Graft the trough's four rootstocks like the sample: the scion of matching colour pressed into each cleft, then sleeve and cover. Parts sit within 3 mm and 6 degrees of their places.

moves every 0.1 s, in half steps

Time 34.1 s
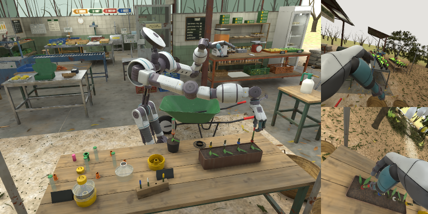C526 R668694557500598517506517402022t521537653i534580655m509579654e555639606 L657590732558556441419543461119t521513652i530370654m506370654e593662824

hold
R502524496t502497502
R502512496
R501494499
R501476499t501497501
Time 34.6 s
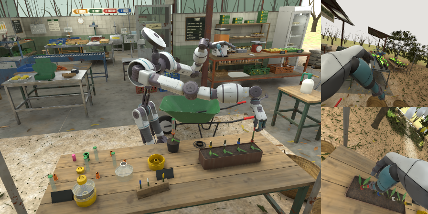C526 R668693556499599517506517402024t522536654i534580655m509579654e555640605 L658590731558556441419543461119t521513652i530370654m506370654e593662824

R503466500
R500466503t499500499
R498484504t499501499
Rt499502499
R501506499501500501500
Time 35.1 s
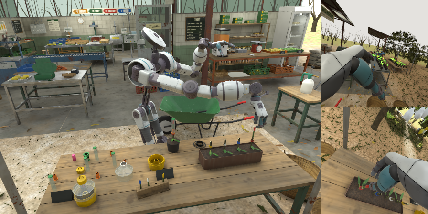C526 R668687557499599516506516401024t522535654i534580655m509579654e555638605 L658589732558556441419543461119t521513652i530370654m506370654e593662824

hold
hold
hold
hold
R499504501
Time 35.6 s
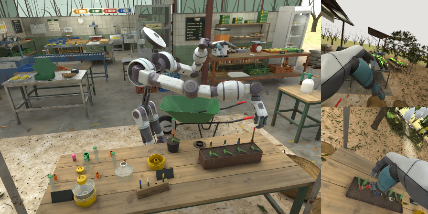C526 R668687557499599516506516402023t522536654i534580655m509579654e555637605 L658589732558556441419543461119t521513652i530370654m506370654e594662824

R499508501
hold
hold
hold
hold
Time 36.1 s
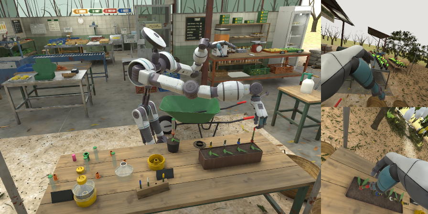C526 R668688557499599516506516402023t522536654i534580655m509579654e555638605 L658589731558556441419543461119t521513652i530370654m506370654e593662824

hold
R497504497
R492508491501502499500
R488514484503506500500
R482520476504508499500
R478520472504510499500
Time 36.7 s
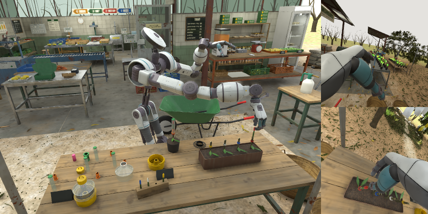C526 R666690554500598518502518402023t522536654i534580655m509579654e553639603 L658590731558556441419543461119t521513652i530370654m506370654e593662824

R468528464506510500500
R464530460507512499500
R458534452507516499500
R452536446509518498500
R447538440509520498500
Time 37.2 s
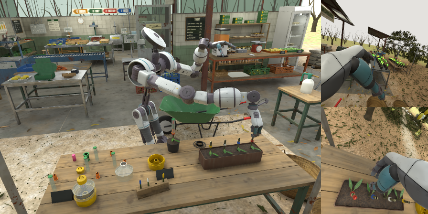C526 R656698543504597524490524403023t522536654i534580655m509579654e547645595 L658590731558556441419543461119t521513652i530370654m506370654e593662824

R437542435509522498500
R429542429509524498500
R421546423510526499500
R414544418509526498500
R406544418509528498500
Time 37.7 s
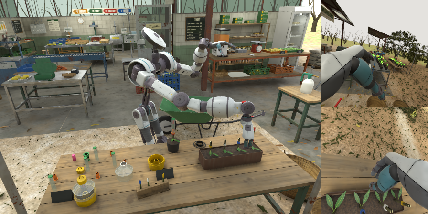C526 R637708524512595530470532410023t522536654i534580655m509579654e535654583 L658590731558556441419543461119t521513652i530370654m506370654e593662824

R395544414507530499500
R389542411507532499500
R381540408507530499500
R374540411507528499500
R367538412504524499500
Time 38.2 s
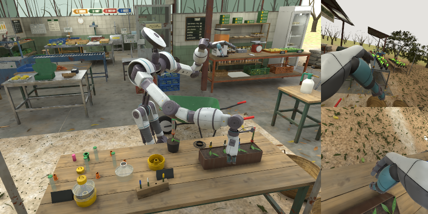C526 R607719501522592531448538424023t522536654i534580655m509579654e515664571 L658590731558556441419543461119t521513652i530370654m506370654e593662824

R362536413503522500500
R356530416503520500500e399526458
R352524420501518499500e393520461
R348518421500516500500e389518465
R347508424497516500500e390514469
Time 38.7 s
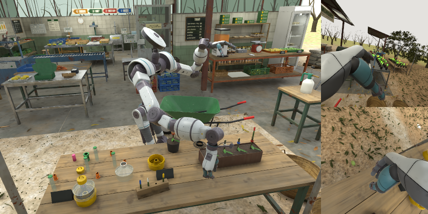C526 R569726479528592528435540435023t522536654i534580655m509579654e488671561 L658589731558556441419543461119t521513652i530370654m506370654e593662824

R348504431494514502500e388510473
R357496434490512501500e387502477
R368494441487508503500e391494482
R377496451484504503500e390492485
R388494460483500505500e390486488
